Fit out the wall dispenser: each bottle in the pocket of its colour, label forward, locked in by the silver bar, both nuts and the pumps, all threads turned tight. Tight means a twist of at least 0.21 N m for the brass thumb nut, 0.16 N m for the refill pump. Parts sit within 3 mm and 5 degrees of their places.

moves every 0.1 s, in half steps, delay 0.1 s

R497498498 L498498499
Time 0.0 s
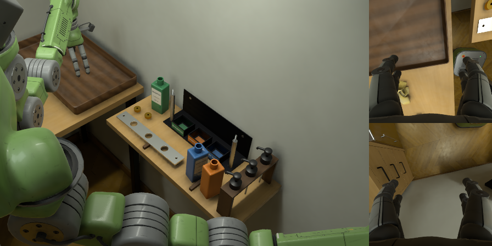C545 R604731345500600500448500586126t518426647i518574647m482574647r482426647e528681346 L409731559500600500552500414126t518574647i518426647m482426647r482574647e403690485

R484498501
R464498505
R450500510
R450498510
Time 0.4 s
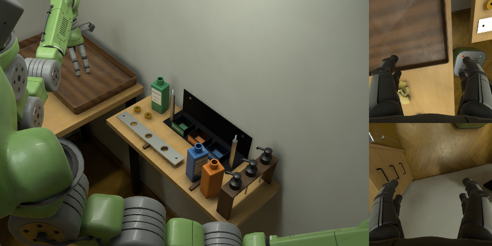C545 R600731346500600500448500586126t518426647i518574647m482574647r482426647e526686346 L410731559500600500552500414126t518574647i518426647m482426647r482574647e403690485

R453498510
R453500510
R450500510
R443500513
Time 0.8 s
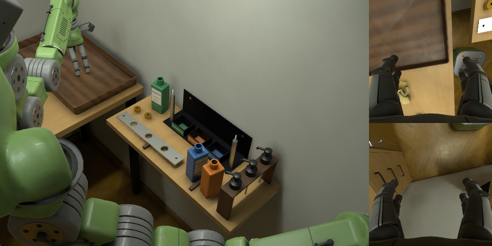C545 R590731348501600500449500586126t518426647i518574647m482574647r482426647e519696347 L409731559500600500552500414126t518574647i518426647m482426647r482574647e403690485

R435498514
R428494514
R418496517
R424498516
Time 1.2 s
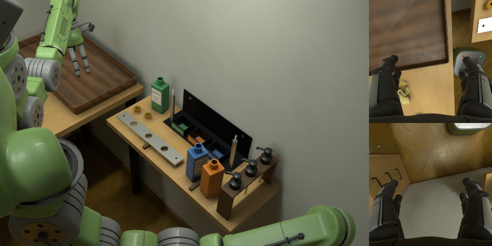C545 R576731351501600500448500586126t518426647i518574647m482574647r482426647e506697348 L409731559500600500552500414126t518574647i518426647m482426647r482574647e403690485

R440498513
R465498507
R486498502
hold
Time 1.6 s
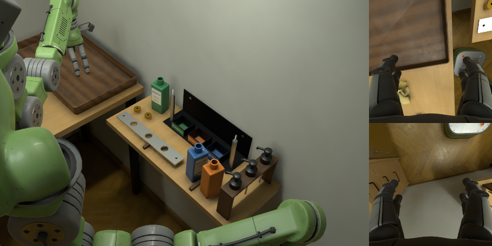C545 R564731354501600500448500586126t518426647i518574647m482574647r482426647e493697349 L409731559500600500552500414126t518574647i518426647m482426647r482574647e403690485

hold
hold
hold
hold
R498498496
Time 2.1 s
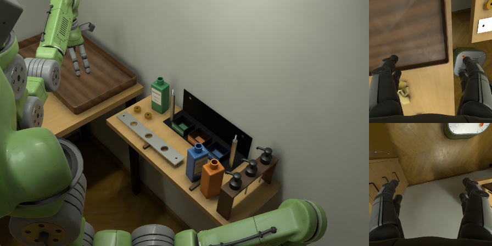C545 R565731354500600500448500586126t518426647i518574647m482574647r482426647e493696349 L410731559500600500552500414126t518574647i518426647m482426647r482574647e403690485

hold
hold
hold
R497496498 L500494497
R497484498e500480500 L500484497e500486500
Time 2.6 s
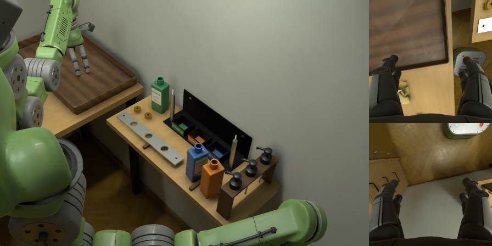C545 R565731354500600500448500586126t518426647i518574647m482574647r482426647e493696349 L409731559500600500552500414126t518574647i518426647m482426647r482574647e403690485

R500468497e500464500 L497468498e500470500
R500454497e502454501 L497452498e502456501
R497446498e502448501 L500444497e502450501
R497444498e502448501 L500444497e502448501
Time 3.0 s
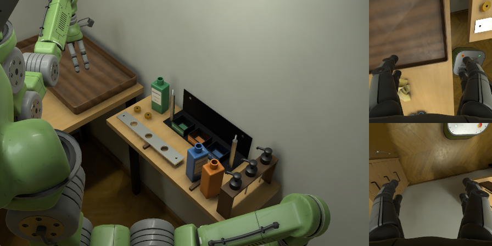C545 R565724354500600500448500586126t518426647i518574647m482574647r482426647e493689349 L409725559500600500552500414126t518574647i518426647m482426647r482574647e403684485

R500450497e503452500 L498448499e502450501
R500454497e503454500 L498452499e502454501
R500454497e502456501 L500454497e502456501
R498458499e502458501 L500458497e500458500
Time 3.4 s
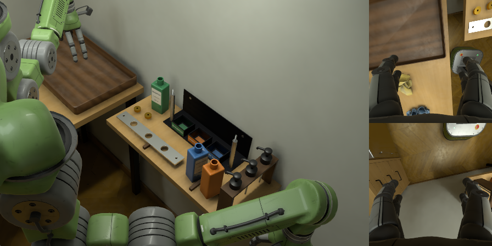C545 R564713354500600500448500586126t518426647i518574647m482574647r482426647e493678349 L409713559500600500552500414126t518574647i518426647m482426647r482574647e403673485

R500468497e500468500 L500468497e501464498
R498484496e500482500 L498484496e501480498
hold
R498500499
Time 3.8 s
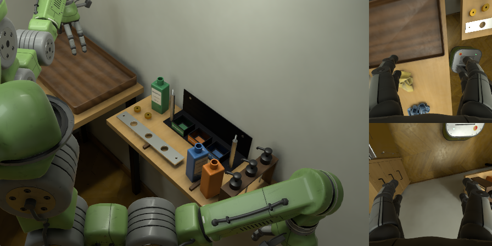C545 R564706354500600500448500586126t518426647i518574647m482574647r482426647e492671349 L409707559500600500552500414126t518574647i518426647m482426647r482574647e403666485

hold
hold
hold
B505500508
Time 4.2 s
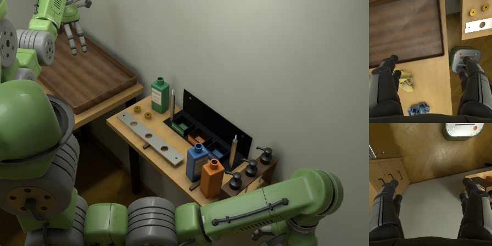C545 R565707354500600500448500586126t518426647i518574647m482574647r482426647e492671349 L409707559500600500552500414126t518574647i518426647m482426647r482574647e403666485

B516500524
B528500543
B536500554
B538499556
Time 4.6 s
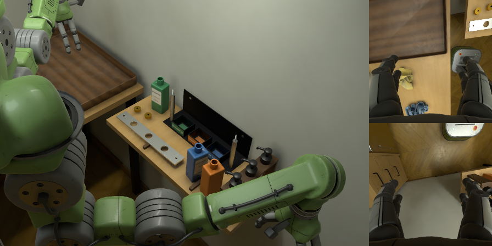C545 R570706366500600501443500582126t518426647i518574647m482574647r482426647e500671358 L401706560500600500557500418126t518574647i518426647m482426647r482574647e401666488

B533499548
B523500534
B510501515
hold
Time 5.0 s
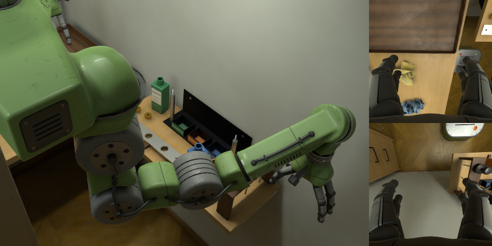C545 R585708400499600499432500573126t518426647i518574647m482574647r482426647e513671379 L391708568499600499568500427126t518574647i518426647m482426647r482574647e398666493

L488492486
hold
hold
hold
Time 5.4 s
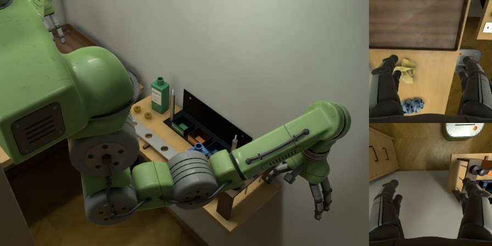C545 R581706398500600500431500573126t518426647i518574647m482574647r482426647e513671379 L386706566500600500569500427126t518574647i518426647m482426647r482574647e397666493

hold
hold
hold
hold
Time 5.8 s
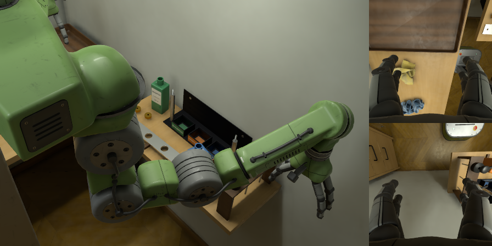C545 R584707400500600500431500573126t518426647i518574647m482574647r482426647e514671380 L389707568500600500569500427126t518574647i518426647m482426647r482574647e397666493

R480502510500518500500t500503500i500497500m500497500r500503500
R464510532500538500500t500508500i500492500m500492500r500508500e475510511
R446520553500558500500t500512500i500488500m500488500r500512500e457510511 L504500502e501500502
R430522566500574500500t500511500i500489500m500489500r500511500e450514512
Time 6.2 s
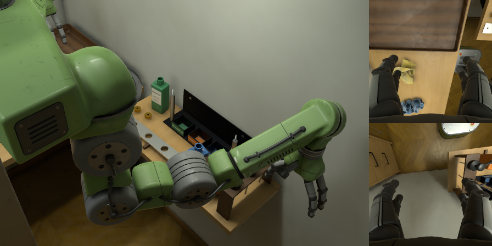C545 R579708402500600500442500581125t518429647i518570647m482570647r482430647e511672380 L388707566500600500569500427126t518574647i518426647m482426647r482574647e397666493

R420524570501582502500t500508500i500489500m500489500r500511500e448520511
R419524568503586500500t500506500i500489500m500489500r500511500e453520510
R421526567503586500500t500505500i500489500m500489500r500511500e454516508
R421528567501584502500t500505500i500489500m500489500r500511500e460514509
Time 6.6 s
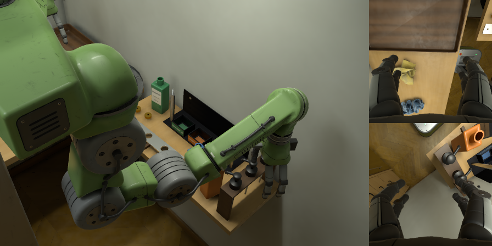C545 R563713418501600500496500600099t518442647i518556647m482556647r482444647e499676383 L388707567500600500569500427126t518574647i518426647m482426647r482574647e397666493

R422530569501584502500t500507500i500490500m500490500r500510500e465510509
R425532569501584502500t500508500i500496500m500496500r500504500e468514509
R425534566501582502500t500509500i500496500m500496500r500504500e475528511 Le501498502
R430534559503576500500t500499500
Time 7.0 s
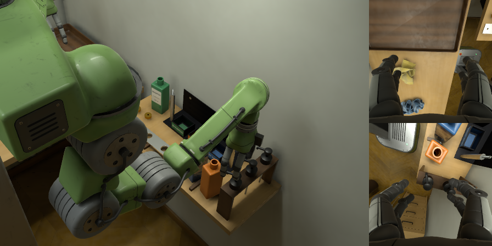C545 R546719433501600499555500583079t518450647i518545647m482545647r482455647e491679384 L388707567500600500569500427126t518574647i518426647m482426647r482574647e397666493

R446532545503558500500t500506500i500483498m500483498r500517498
R467526526501538502500t500499500i500499500m500499500r500501500
R485516510501518502500t500505500i500502500m500502500r500498500
hold
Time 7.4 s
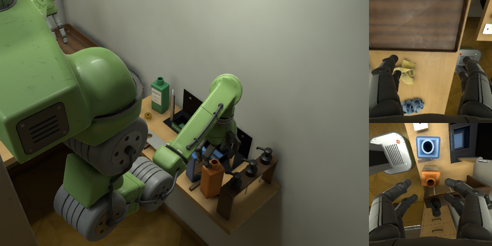C545 R534726443500600499585500552065t518455647i518535646m482535646r482465646e487687386 L388707567500600500569500427126t518574647i518426647m482426647r482574647e397665493

hold
hold
hold
hold
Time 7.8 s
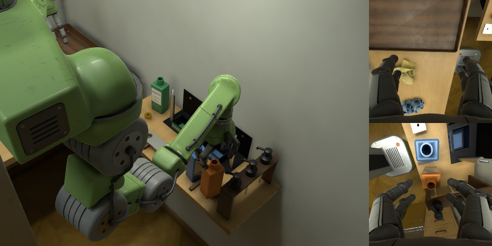C545 R534727444500600500586500550070t518457647i518543647m482543647r482457647e487687387 L388707567500600500569500427126t518574647i518426647m482426647r482574647e397665493

R500500497
R503500497
hold
R500500497
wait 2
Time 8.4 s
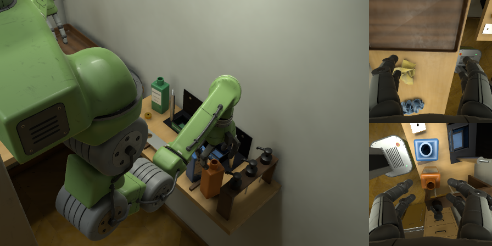C545 R534727444500600500586500550070t518457647i518543647m482543647r482457647e488687387 L388707567500600500569500427126t518574647i518426647m482426647r482574647e397665493

R499524498
R499548498
R499556496e492522491
R499552496
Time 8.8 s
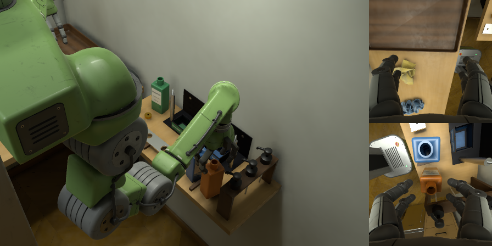C545 R534734444500600500586500550070t518457647i518543647m482543647r482457647e487690386 L388707567500600500569500427126t518574647i518426647m482426647r482574647e397665493

R499546496
R500536497
R500520497
hold
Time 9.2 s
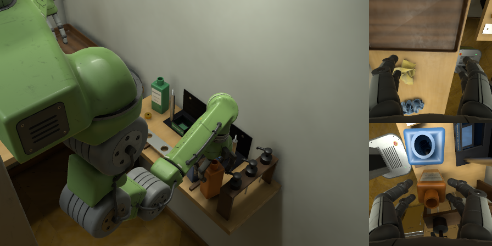C545 R534743444500600500586500550070t518457647i518543647m482543647r482457647e486694385 L388707567500600500569500427126t518574647i518426647m482426647r482574647e397665493

hold
R500498497
Rt500502500i500497500m500497500r500503500
Rt500508500i500492500m500492500r500508500
Rt500512500i500488500m500488500r500512500
Rt500512500i500488500m500488500r500512500
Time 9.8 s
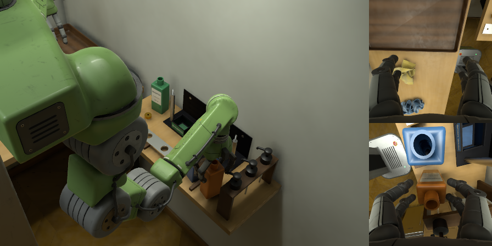C545 R534743444500600500586500550065t518459647i518540647m482540647r482460647e486694385 L388707567500600500569500427126t518574647i518426647m482426647r482574647e397665493

Rt500504499i500494499m500494499r500506499
Rt500511497i500482496m500483496r500517496
Rt500520493i500470490m500470490r500529490
Rt500524492i500466488m500466488r500534488
R502494499t500523493
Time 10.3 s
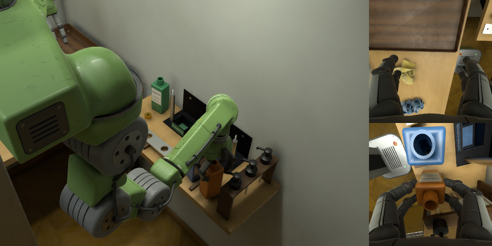C545 R534743444500600500586500550050t518467646i518533646m482533646r482467646e486694385 L388707567500600500569500427126t518574647i518426647m482426647r482574647e397665493

R500476497
R500454497
R500426497
R500402497
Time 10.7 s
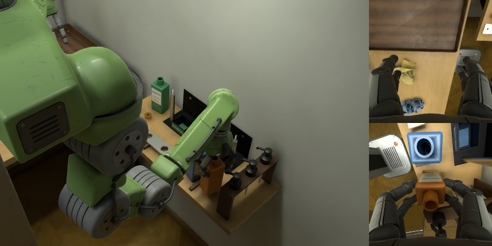C545 R534737444500600500586500550050t518467646i518533646m482533646r482467646e486693385 L388707567500600500569500427126t518574647i518426647m482426647r482574647e397665493

R500392500500496500500
R498388507500490500500
R496396525500474500500
R493408543498456501500
